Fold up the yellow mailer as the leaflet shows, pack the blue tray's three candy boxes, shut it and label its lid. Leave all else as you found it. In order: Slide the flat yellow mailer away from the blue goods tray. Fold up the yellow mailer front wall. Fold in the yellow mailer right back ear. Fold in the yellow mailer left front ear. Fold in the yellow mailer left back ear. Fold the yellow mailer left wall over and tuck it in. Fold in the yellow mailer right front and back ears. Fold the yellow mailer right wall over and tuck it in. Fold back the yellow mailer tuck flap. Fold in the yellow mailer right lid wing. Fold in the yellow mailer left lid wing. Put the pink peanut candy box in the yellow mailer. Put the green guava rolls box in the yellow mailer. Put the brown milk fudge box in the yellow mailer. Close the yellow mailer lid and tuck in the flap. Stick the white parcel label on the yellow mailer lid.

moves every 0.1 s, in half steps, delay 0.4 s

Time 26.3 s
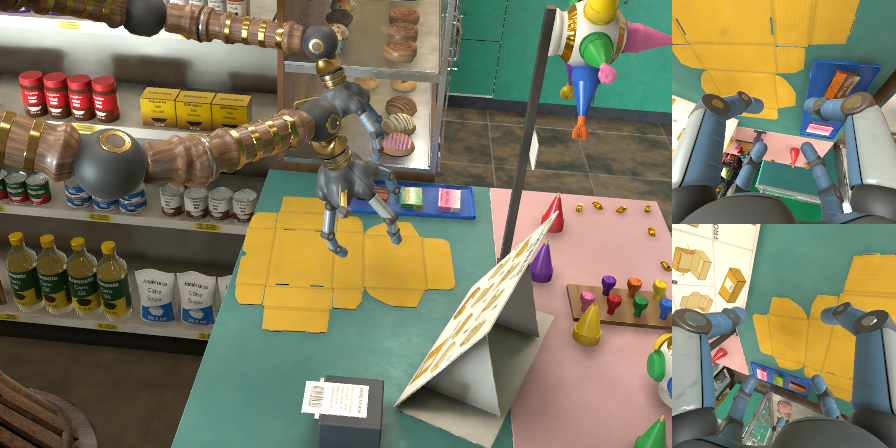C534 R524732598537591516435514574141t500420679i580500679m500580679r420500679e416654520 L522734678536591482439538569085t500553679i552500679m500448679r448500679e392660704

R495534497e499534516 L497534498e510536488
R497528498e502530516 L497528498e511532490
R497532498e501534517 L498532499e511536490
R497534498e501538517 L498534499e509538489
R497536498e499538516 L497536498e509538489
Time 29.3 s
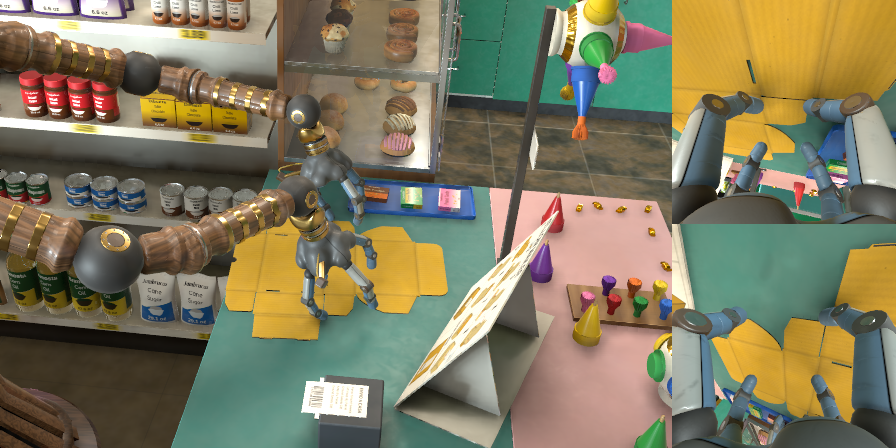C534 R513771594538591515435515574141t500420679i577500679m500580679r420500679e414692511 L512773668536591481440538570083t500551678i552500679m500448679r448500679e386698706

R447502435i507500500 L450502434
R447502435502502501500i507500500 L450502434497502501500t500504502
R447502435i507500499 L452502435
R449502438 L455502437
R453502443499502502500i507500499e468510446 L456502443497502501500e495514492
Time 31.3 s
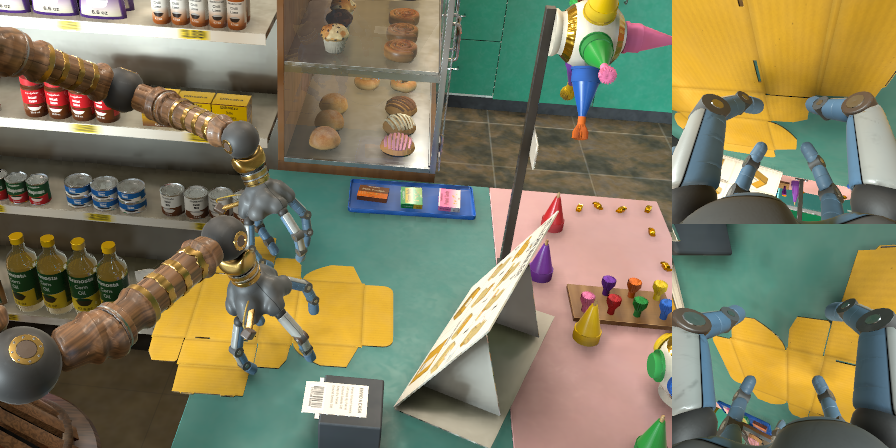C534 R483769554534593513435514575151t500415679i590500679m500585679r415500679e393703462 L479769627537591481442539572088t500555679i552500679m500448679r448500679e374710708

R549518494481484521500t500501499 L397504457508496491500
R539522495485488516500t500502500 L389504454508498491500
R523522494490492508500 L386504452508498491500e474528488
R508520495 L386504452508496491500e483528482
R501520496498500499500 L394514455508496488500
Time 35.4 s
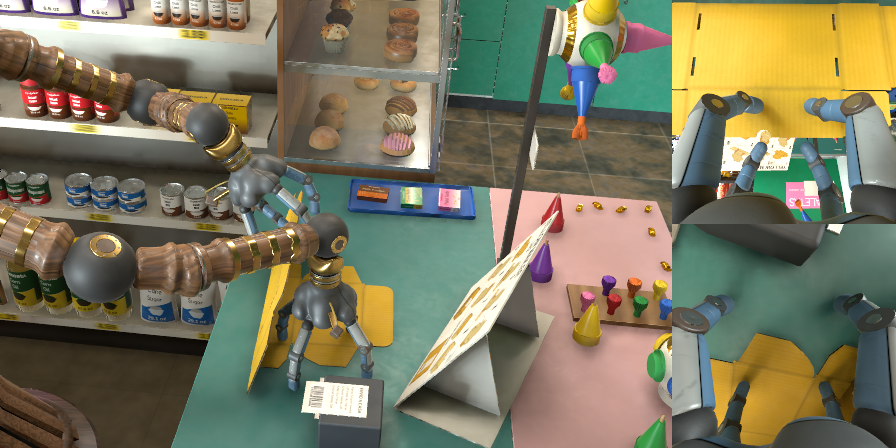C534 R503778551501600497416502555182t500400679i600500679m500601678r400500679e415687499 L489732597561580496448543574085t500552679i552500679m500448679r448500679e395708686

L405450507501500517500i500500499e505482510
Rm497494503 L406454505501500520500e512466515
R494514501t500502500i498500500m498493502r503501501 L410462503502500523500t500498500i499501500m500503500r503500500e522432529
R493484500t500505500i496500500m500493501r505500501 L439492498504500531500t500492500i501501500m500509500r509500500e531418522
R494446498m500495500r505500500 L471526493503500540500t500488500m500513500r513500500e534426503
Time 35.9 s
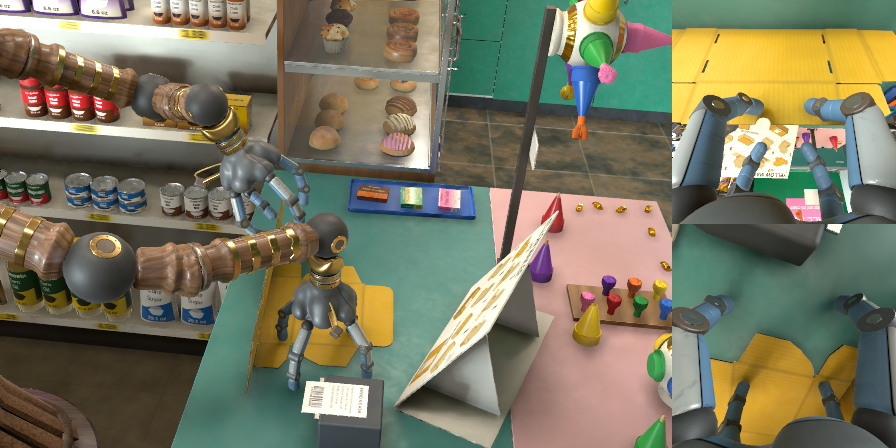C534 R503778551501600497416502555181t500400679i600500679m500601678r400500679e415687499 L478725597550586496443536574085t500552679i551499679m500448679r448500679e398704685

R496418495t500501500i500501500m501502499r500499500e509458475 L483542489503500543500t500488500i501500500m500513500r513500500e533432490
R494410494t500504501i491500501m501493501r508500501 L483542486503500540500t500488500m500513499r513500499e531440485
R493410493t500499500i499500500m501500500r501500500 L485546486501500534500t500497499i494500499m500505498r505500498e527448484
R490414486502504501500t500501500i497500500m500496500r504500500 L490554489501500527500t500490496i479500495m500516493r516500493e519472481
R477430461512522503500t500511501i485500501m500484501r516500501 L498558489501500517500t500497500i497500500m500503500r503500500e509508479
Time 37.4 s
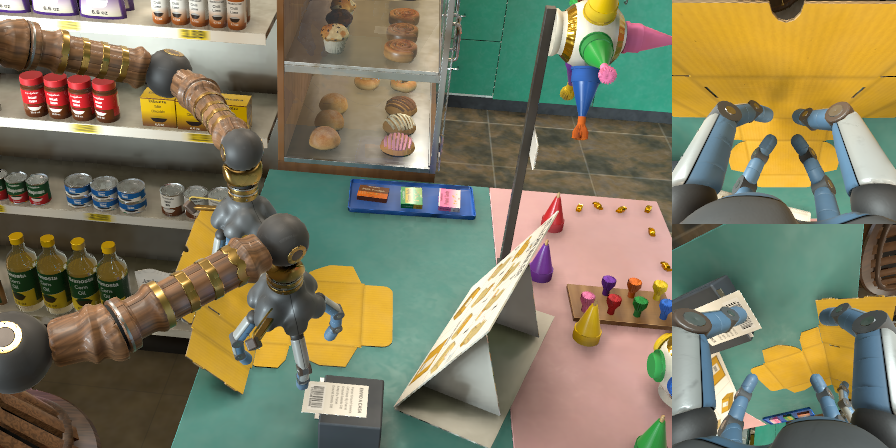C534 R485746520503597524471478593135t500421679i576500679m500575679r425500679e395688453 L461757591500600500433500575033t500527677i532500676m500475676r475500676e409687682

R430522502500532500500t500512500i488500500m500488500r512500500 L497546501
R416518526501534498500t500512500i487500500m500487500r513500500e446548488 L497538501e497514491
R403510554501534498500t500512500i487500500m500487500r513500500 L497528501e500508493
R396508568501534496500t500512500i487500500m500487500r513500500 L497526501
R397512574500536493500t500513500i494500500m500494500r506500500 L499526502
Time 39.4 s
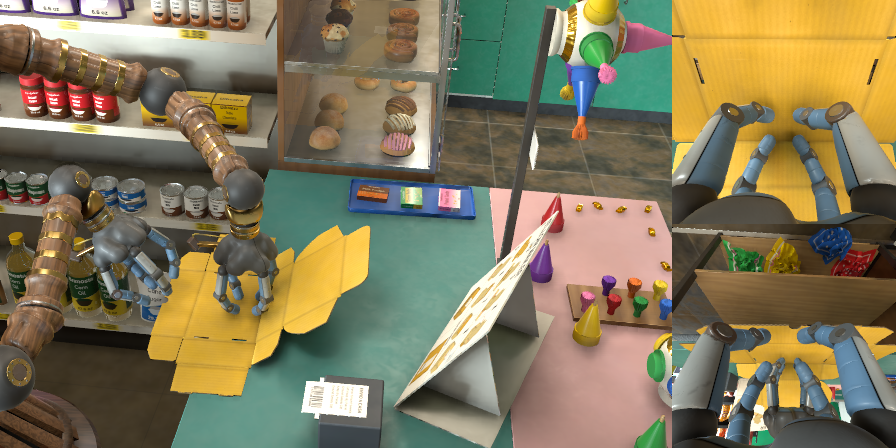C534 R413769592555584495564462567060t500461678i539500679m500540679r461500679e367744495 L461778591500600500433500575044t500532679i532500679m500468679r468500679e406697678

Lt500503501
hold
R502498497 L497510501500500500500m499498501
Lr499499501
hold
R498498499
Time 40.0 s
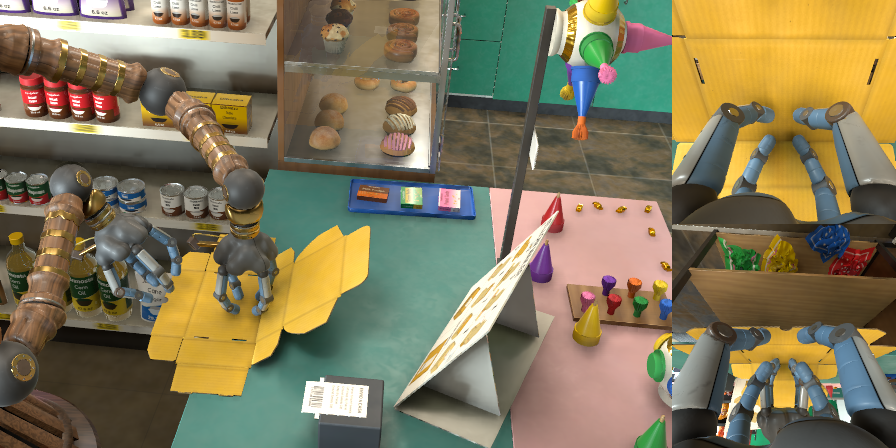C534 R414769593556583496563461567060t500461679i539500679m500540679r461500679e368744498 L461778591500600500433500575044t500532679i532500679m500468679r468500679e405697678

Li501500500
R498508499499500497500
R497538501499500490500
R500560500499500483500
R517550499500500478500
R533524497500498478500t500502500i498500500m500497500r502500500 Lm499497501
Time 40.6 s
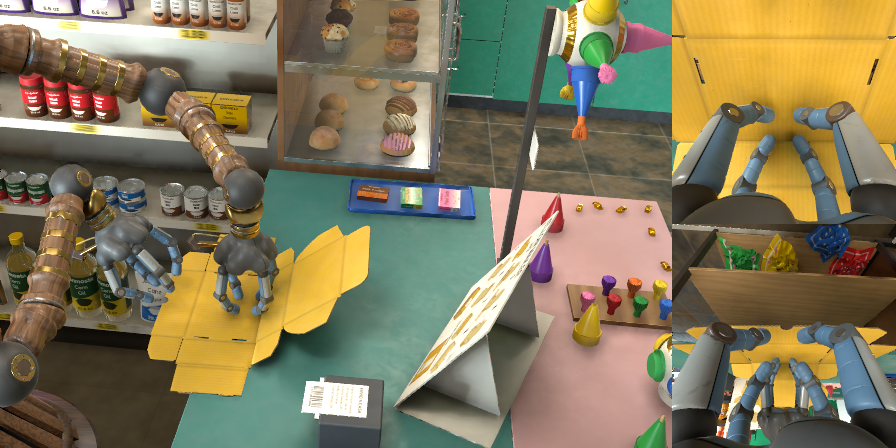C534 R414769593556583496563461567060t500461679i539500679m500540679r461500679e368744498 L461778591500600499433500575044t500532679i532500679m500468679r468500679e405697678

R538492496500498478500t500503499i495500498m500495498r505500498 Lt500504502
R535464497498500477500t500508497i487500495m500487495r513500495
R527444499499500476500t500514494i480500491m500481491r520500491e531480501
R527440499500500471500i484501493m500485493r515500493e534476499 Li501501501m499497501r498499501
R538448496497500467500t500509497i487503495m500492497r508500497 Lm500500499r499500500
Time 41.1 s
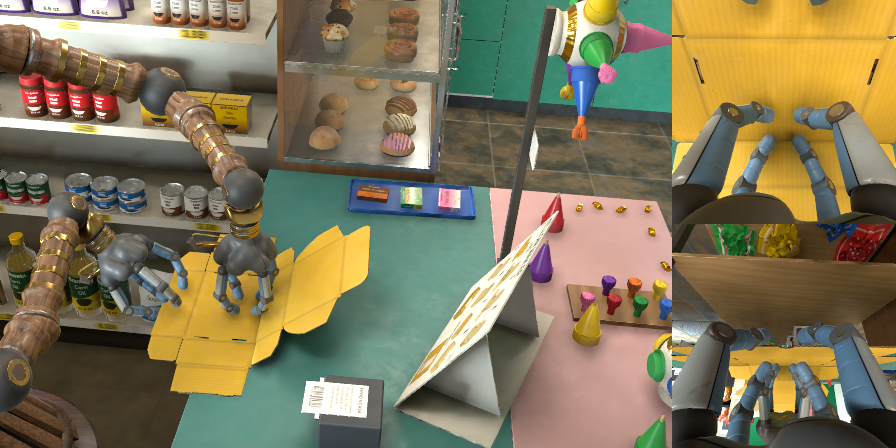C534 R419780593568573496556452568059t500461679i539500679m500540679r461500679e366744493 L461778591500600500433500575044t500532679i532500679m500468679r468500679e405697678

R547462495497500465500t500504499i493503498m500500501r500500501 Lm500502499r500501499
R552480493499500466500t500499502i497503500m500506505r494500505 Lt500506503
R554494494500500471500t500498502i500504501m501506504r494500504 Li502504502m501501500
R549502494499500480500t500498502i500505502m502505503r496499502 Lt500511504i506505503
R529500495501500491500t500499501i502507502m502504501r498498500 Lt500513505i508505504
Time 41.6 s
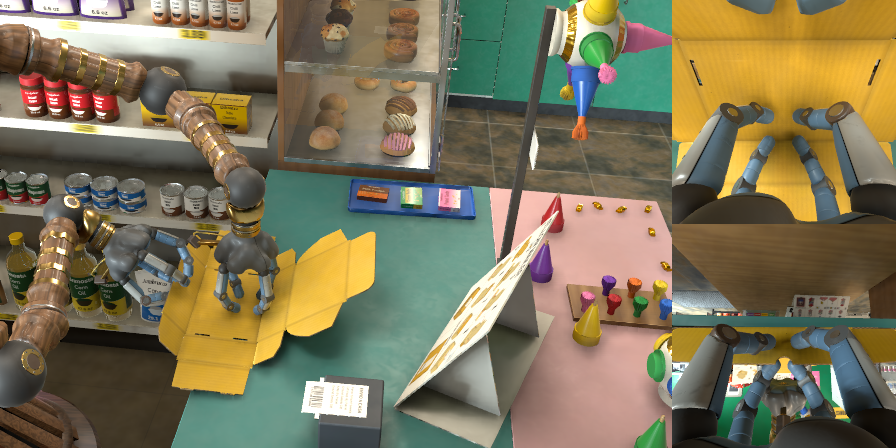C534 R428767593584554495542441569030t500471675i529497675m500521671r480500671e374739493 L461777591499600500433500575045t500530678i532499678m499466680r467499680e406696678

R488488500501500510500t500497501i503504502m500505501r495499501 Li504501502
R455478499502502525500i504503502m500504501e492508502 Lr501500501
R433482497503502535500t500496501i505502502m500504501r495500501 Li505501502
R425492494502500537500t500495501i506502502m500506502r494500502
R421500494502500537500t500495501i507501501m500507501r493500501 Lt500508503
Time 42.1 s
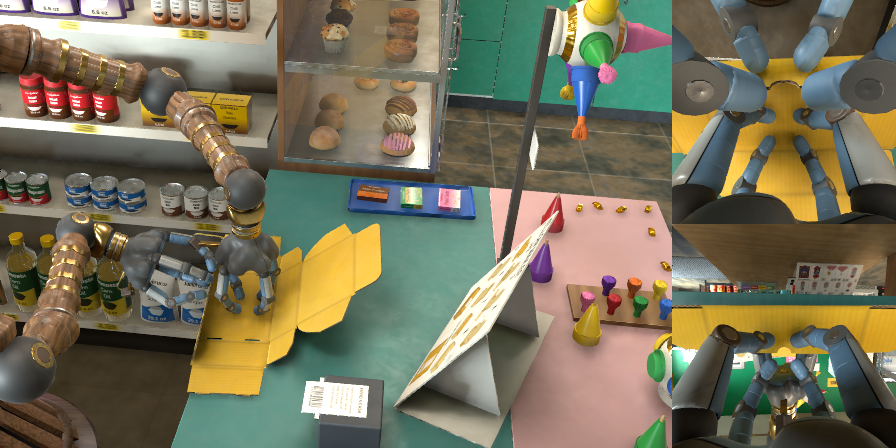C534 R439765592593537495530434569041t500468677i529497676m500529677r471500677e378735492 L462778591500600500433500575044t500532678i530501679m499468678r467500678e406697678

R428502486508506539500t500496501m500506501 L493504500t500512503i510500501m500496500r496500500
R450498470526520541500t500492500i509500500m500509500r491500500 L490488505t500519502i517500501m500491500r489500500
R470492454541534543500t500492500i509500500m500509500r491500500 L486474515t500525501i523500500m500486500r483500500
R480488446548538543500e428530472 L484476528t500516498i516499499m500483500r483500500
R485488442548538541500t500497500e467500445 L480488537t500504498i508499499
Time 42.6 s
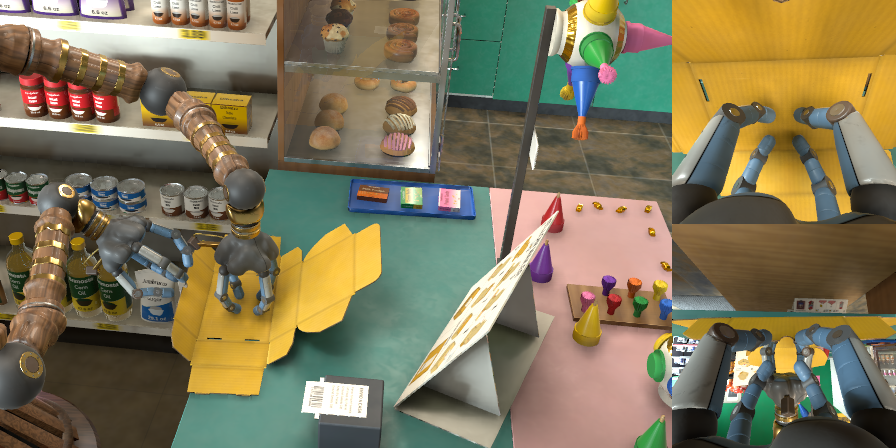C534 R421763591577563496548445568055t500462679i536500679m500537679r463500679e371740493 L462778591500600500433500575046t500533679i531501679m500467679r468500679e406697678

R490492439546536539500e485480421 L480496542500502500500t500496499i501499500
R493494434543530540500e485470402 L481500540i499500500
R500496426534512532500e484454382 L482500536t500497500
R509498420525494521500e484436368 L482498531
R514500416522482514500e475426367 L485500526
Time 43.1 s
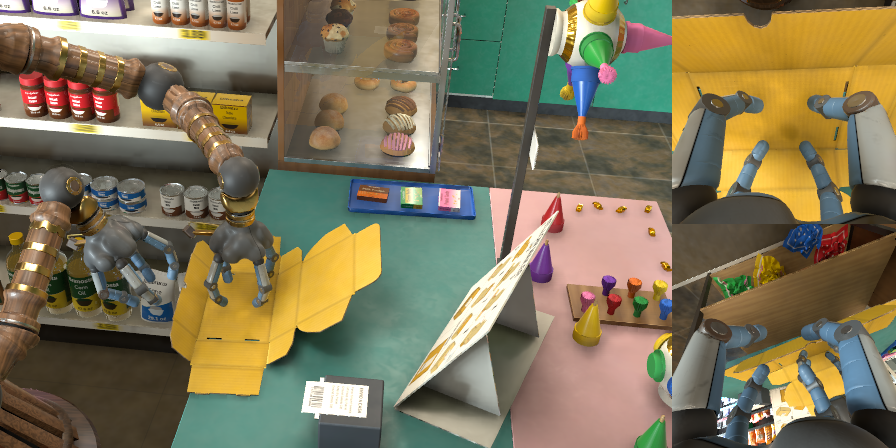C534 R412762580547588508583453530074t500453679i547500679m500547679r453500679e354748485 L458774597500600499433501575088t500557679i553500679m500450679r450500679e402696685

R522500407517466506500e462424375 L490504520
R537502403513454499500e462428397 L493508514
R560504415518452495500e475442429 L495508508
R581502434522458493500e493470467 L498508503
R597500458524466492500e515496503 L499508502
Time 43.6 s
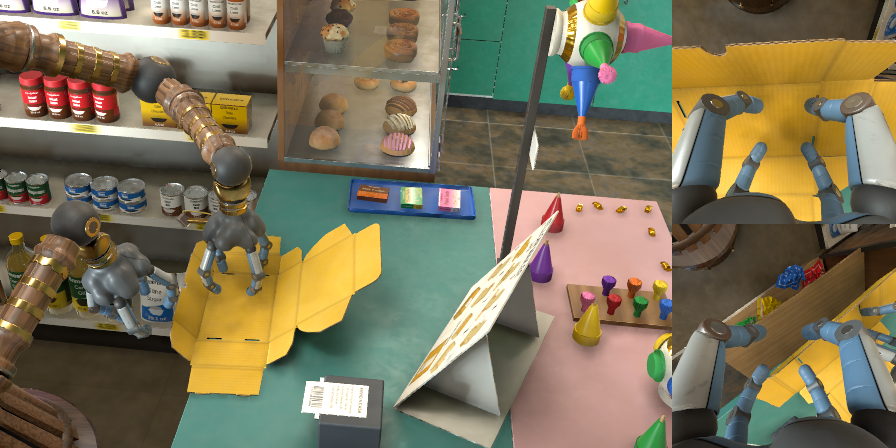C534 R413761560525591532595470512075t500453679i547500679m500547679r453500679e348734453 L454774606500600499434501575086t500553679i553500679m500448679r448500679e396697694

R602504478526474493500e539502521 L499506502
R602512490523480494500e555498526 L499506502
R601518494519484493500e563498531 L497506501
R598524499514488493500e569496538 L497506501
R596528503512490493500e573494542 L497506501
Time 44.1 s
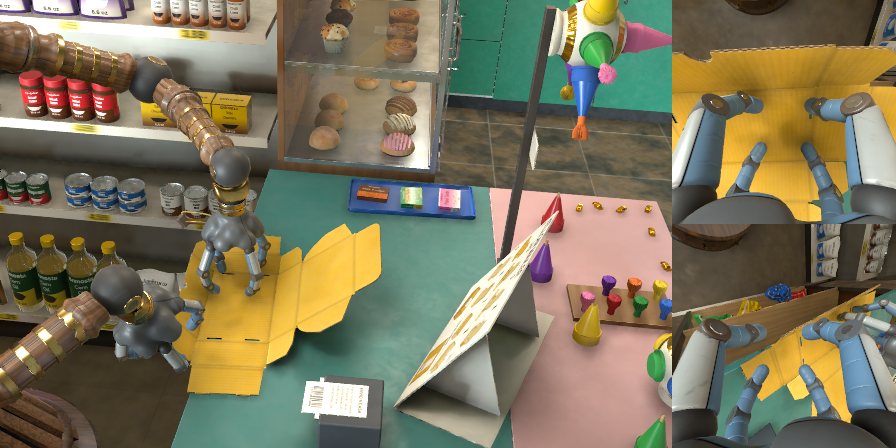C534 R431762541512582556582460542075t500453679i547500679m500547679r453500679e344723437 L453776608500600500434500575086t500553679i553500679m500448679r448500679e395698695

R597530506510492492500e578490546 L497508501
R584528507509494494500e569488545 L497510501
R544516505503496495500
L497510501i499500500
R497500501498502499500
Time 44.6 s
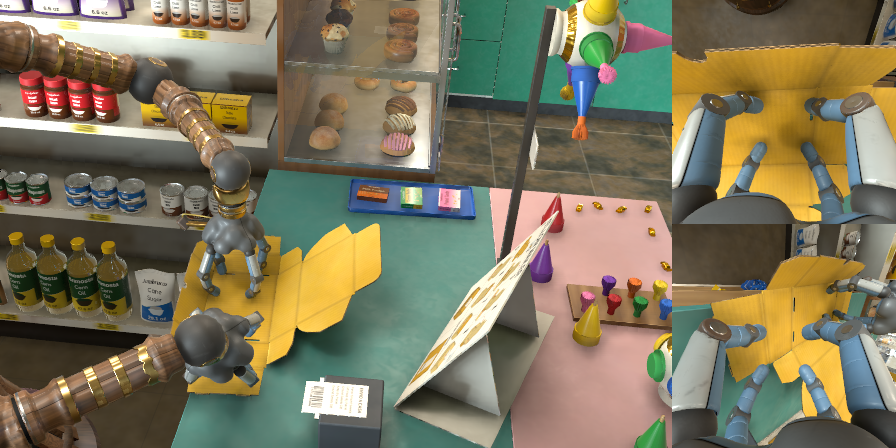C534 R460766540505570571573449546075t500453679i547500679m500547679r453500679e361721446 L453778608500600500434500575086t500553679i553500679m500448679r448500679e395698695

R497500501 Lt500499500
hold
hold
Lm500501501
hold
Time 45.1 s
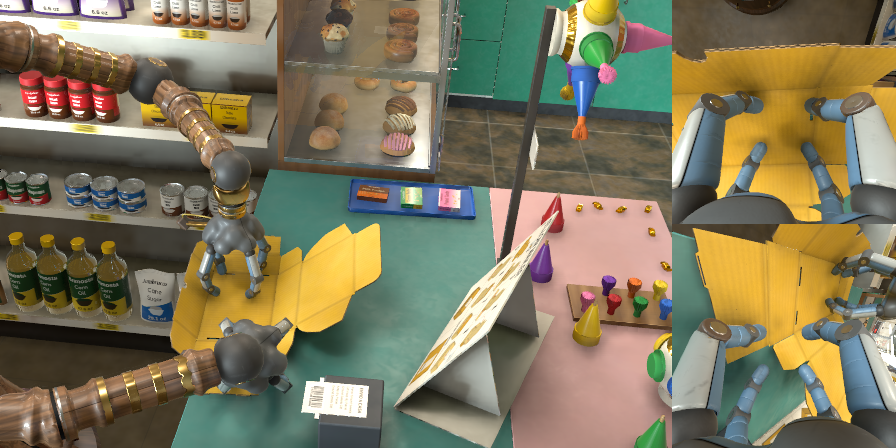C534 R471770541504567574569444546075t500453679i547500679m500547679r453500679e370719452 L453778608500600500434500575086t500553679i553500679m500447679r448500679e395698695

R496500502 Li498499501
Lr501500501
R499498502
Lt500499499
hold
R510498518500498500500
R525498542500496500500 Lt500500501
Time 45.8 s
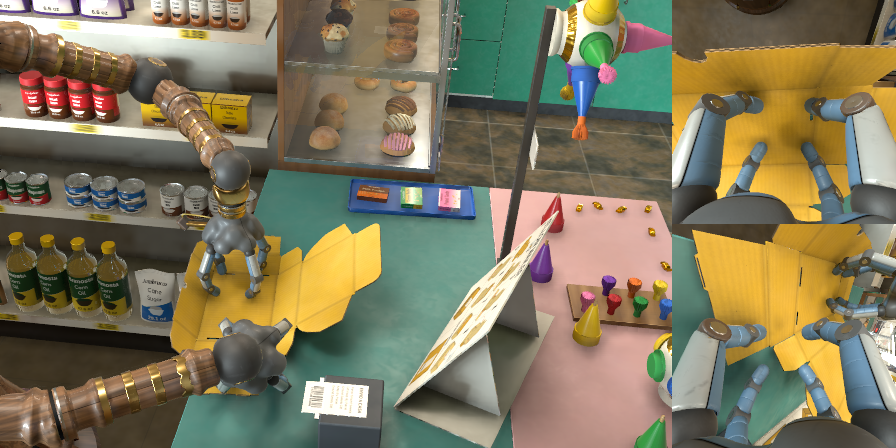C534 R471770541504567574569445546075t500453679i547500679m500547679r453500679e370720452 L453778608500600499434501575085t500553679i552500679m500448679r448500679e395698695

R529498557497496501500 Lt500501501
R524494559497496501500
R499478545494498498500e528482511 Li498498500m500499500
R469464525488500500500e506480483
R455458525477500499500
R456462543465500499500
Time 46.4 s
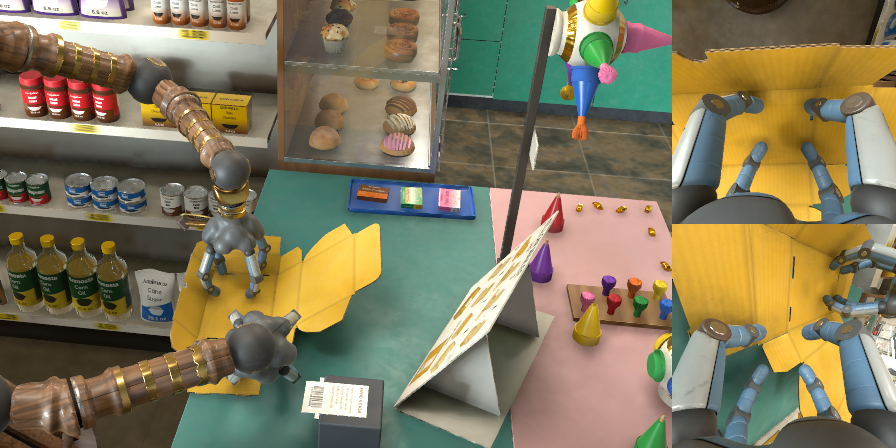C534 R475770548502567574569445548075t500453679i547500679m500547679r453500679e377718457 L453777608500600499434501575084t500552679i552501679m500448679r448500679e395698695

R471474562465502503500r503501500 Lm500499500
R492488571468508508500 Lr501499500
R503498569478506507500e565460554
R504504555t500501500i499500500m500499500e543478544 Li498498500m500500499
R508506524494494506500t500507500i493500500m500494500r501501500
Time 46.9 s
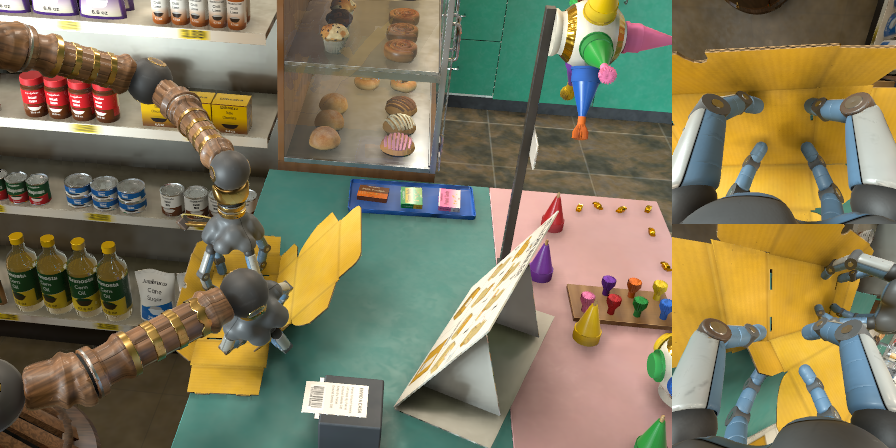C534 R469762558502580560568454558075t500453679i547500679m500547679r451499679e383710455 L453777608501600500434501575085t500552679i552500679m500448679r447500679e395698695

R513508494490488515500t500512500i488500500m500489500r500501500
R516508479487486520500t500512500i488500500m500489500
R515508477487484520500t500505500i495500500m500490500 Lm500500501
R517508478487484520500t500504500i495500500m500495500
R517510478484484521500t500502499i497500499m500498499r504500499
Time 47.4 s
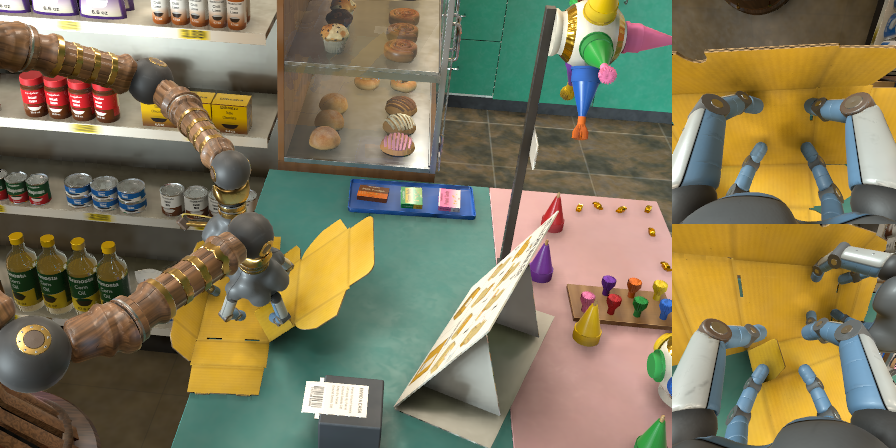C534 R469762573498589545571470563072t500454679i546500679m500546679r453499679e397700466 L453778608500600500434500575085t500552679i553500679m500448678r448500679e395698695

R515508477484484521500t500509496i488500495m500490495r514500496
R515508477485484519500t500510496i487500494m500489495r516500495 Li498499500
R515510477485484519500i488500495m500489496r513500496
R514512478485484519500t500505498i492500497m500493497r508500497
R510506485490490512500t500492504i510500505m500508505r494500504
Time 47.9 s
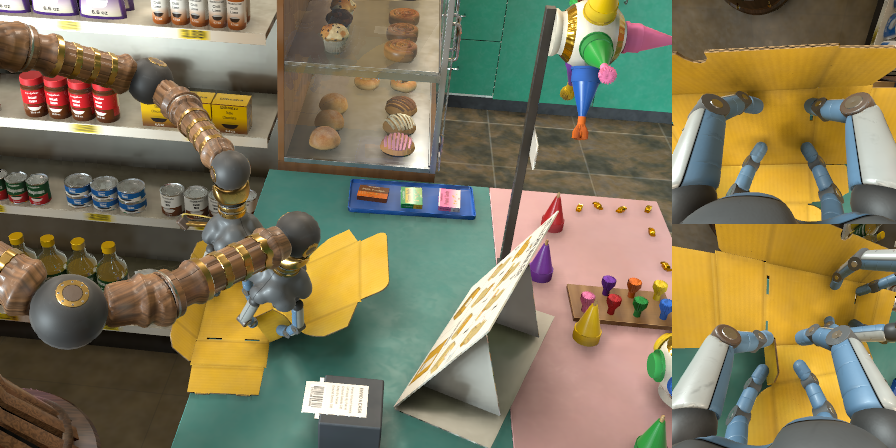C534 R473765567476591533566490575049t500466679i535500679m500534679r452500679e408691481 L453778608500600500434500575085t500552679i553500679m500448679r448500679e395698695

Rr495500505 Lr501500501
Ri511500505r496500504
Rr502500502
Rt500502499i497500499m500498499r503500499
Rt500500499i501500500m500501500r503500500
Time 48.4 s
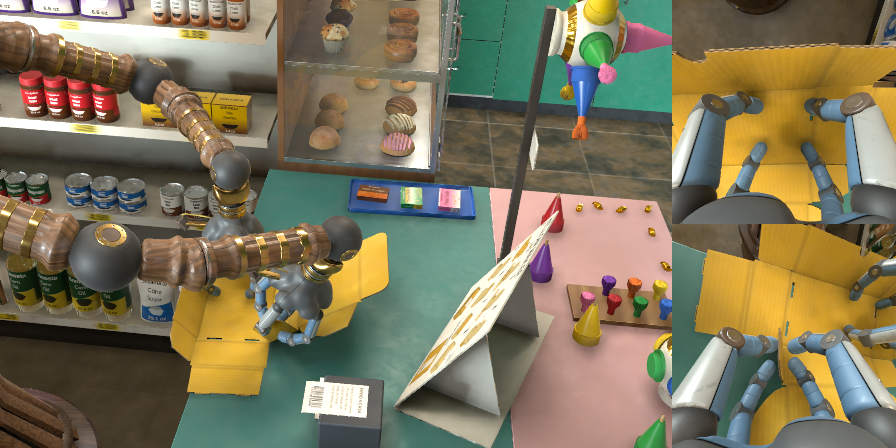C534 R477768560455588516553512584029t500475675i522500674m500523674r468500675e416684504 L453778608500600500434501575085t500552679i552500679m500448679r448500679e395698695

Li498500500
R497498498t500499501i502500501
Lt500501500
hold
hold
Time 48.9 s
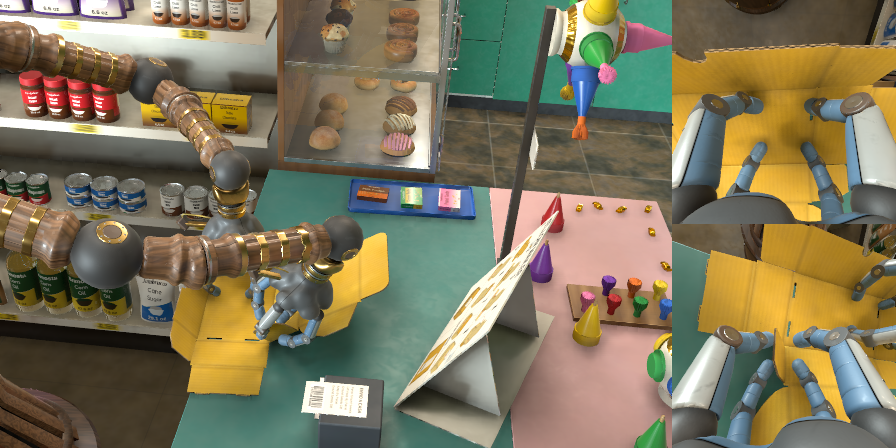C534 R477768560455588515553513584043t500468678i531500678m500531678r466500678e416684504 L453778608501600500434501575085t500552679i552500679m500448679r448500679e395698695

Rt500502500i499500500m500499500
R498498499499500502500t500506500i495500500m500495500r505500500
hold
R498498499501498503500t500506500i495500500m500495500r505500500
R498500499499498504500t500506500i494500500m500495500r505500500
R498500499499500504500t500506499i495500500m500495500r505500500
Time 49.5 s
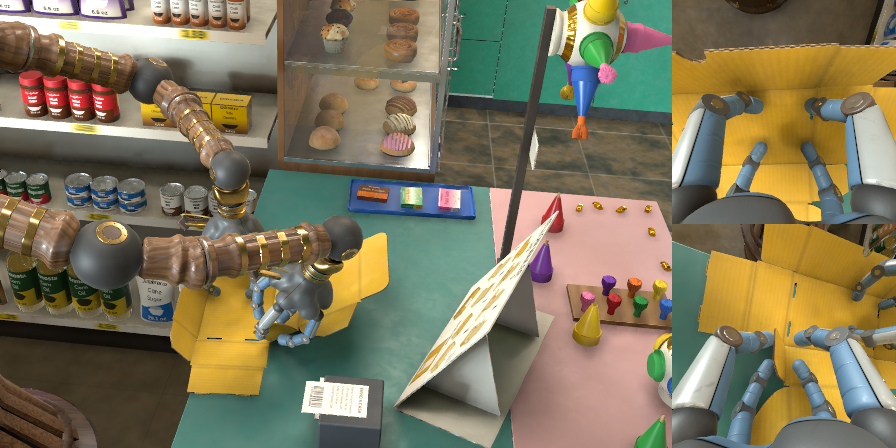C534 R477768559455588515553513584045t500468679i533500679m500532679r467500679e416684504 L453778608501600500434501575085t500553679i552500679m500448679r448500679e395698695

R498498499t500507499i494500500m500495500r505500500 Lt500500499
Rt500506500i494500500m500494500r506500500
Rt500505500i494500500m500494500r506500500 Lt500499500
Rt500505500i494500500m500494500r506500500 Lm499499499
Rt500506499i494500499m500494499r506500499 Lt500500501
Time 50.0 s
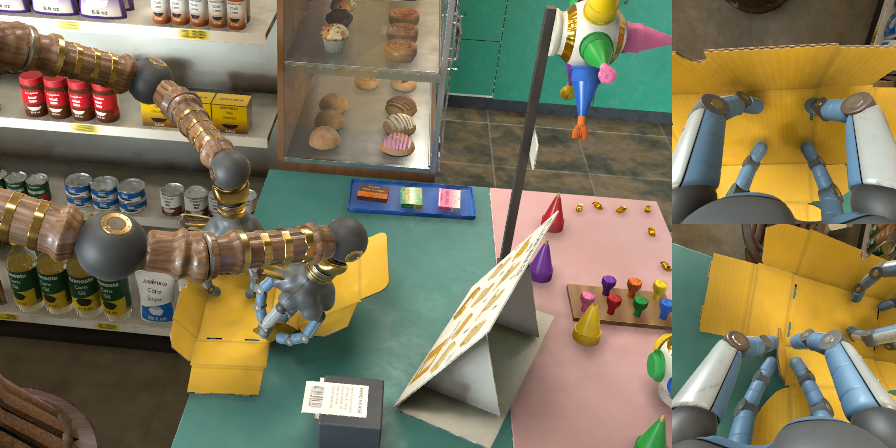C534 R477768559452586514552515584029t500477679i525500679m500525679r474500679e417683509 L453778608501600500434501575085t500553679i552500679m500448679r448500679e395698695

Rt500506499i494500499m500494499r506500499 Lm499499500
Rt500505500i494500500m500494500r506500500
Rt500499500i497500500m500499500r505500500 Li499501501m501500501
Rt500499499i500500499m500500499r505500500
Rr506500500
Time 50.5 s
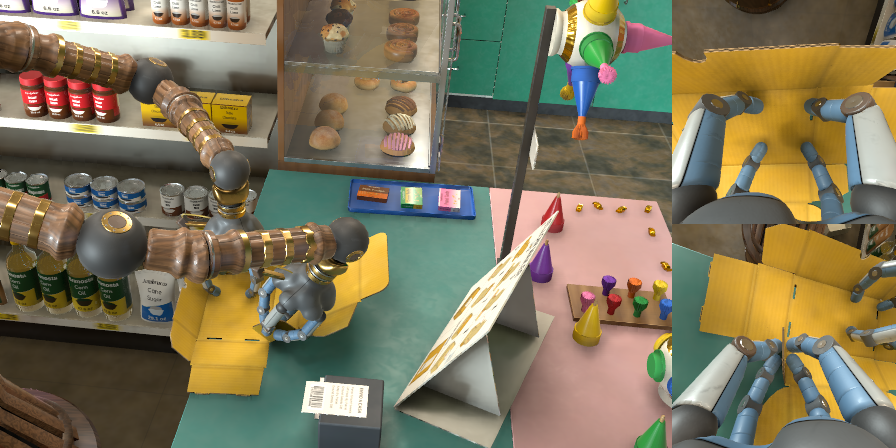C534 R477768559452586514552515584013t500485679i517500679m500517679r482500679e417683509 L453778608501600500434501575085t500552679i552500679m500448678r448500679e395698695

Rt500507497i490500496m499490496r507500496 Lr500501500
Rt500517491i476500486m499476486r521501485 Lm500501500
Rt500524485i466499477m499466477r531501475
R493500500495502492500
R487500501494506484500 Lr499500500
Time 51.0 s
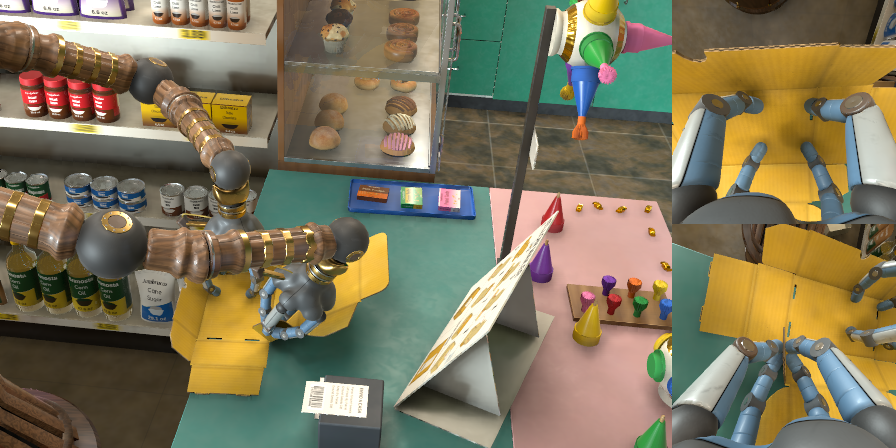C534 R477768559452586514552515584011t500486679i515500679m501516679r488499680e417683509 L453778608500600500434501575085t500552679i552500679m500447679r448500679e395698695

R484500502494508480500t500524484i466498474m499465474r534500474e489506426
R482504502493508474500r534500473
R478506505491510470500i465498474 Li499500500
R477508506491512470500r533500474 Lm501501500r500500501
R477510506491512470500
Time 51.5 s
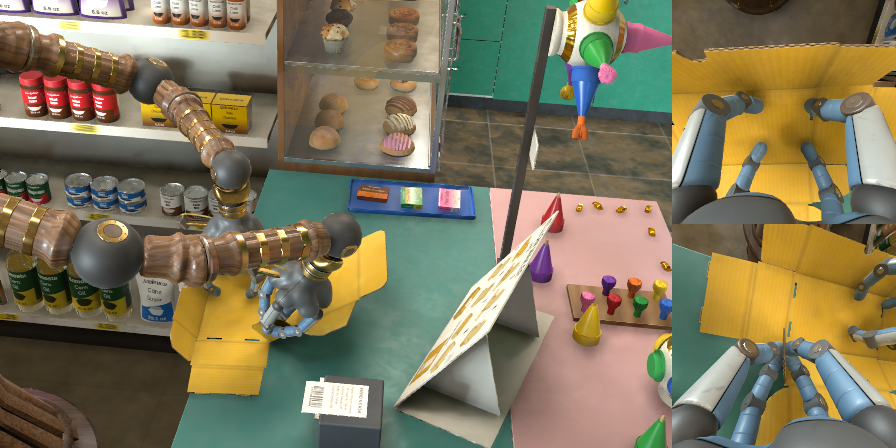C534 R476768560457589513555515582003t500489678i511501678m501512678r490500678e416684502 L453778608500600499434501575085t500552679i552500679m500447679r448500679e395698695

R478512507489512469500 Li499501500m501502499
R480514506489512469500e489500469
R481516507490516472500t500524483m497466474e491500477 Lt500501500
R483518508492520476500e493506488 Lm500499501
R483520511493524478500 Lm500499501
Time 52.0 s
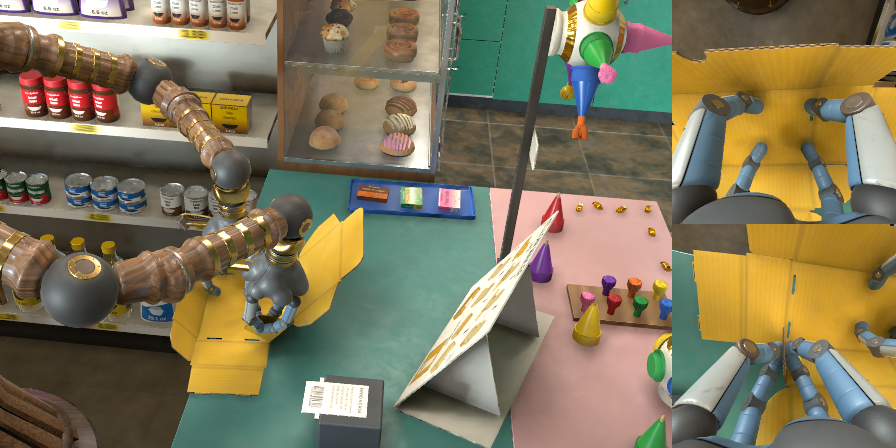C534 R472768561484598507565505576003t500489678i511501678m501512678r490500678e411685481 L453778608500600499434501575085t500552679i552500679m499447679r448500679e395698695

R485522509491528480500 Li500501500
R485522509493530481500r531500476
R487522508494528484500i465499473m499466474r533500474
R492520505497518491500
hold
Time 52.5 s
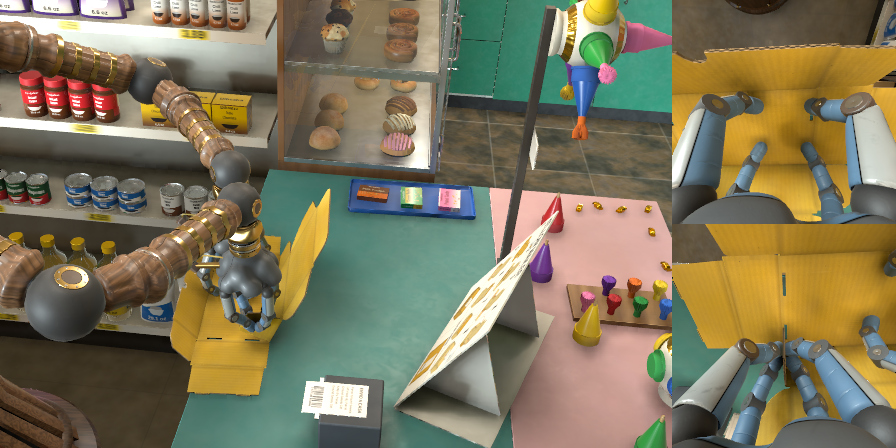C534 R467769563511599499576493564003t500489678i511501678m501511678r490499678e409685475 L453778608500600500434501575085t500552679i552500679m500448679r448500679e395698695

R499512497499502502500 Lm499499500
hold
R501510496 L498510499i500501501
R498508484 L496504488
R494506470 L492498476i500501501
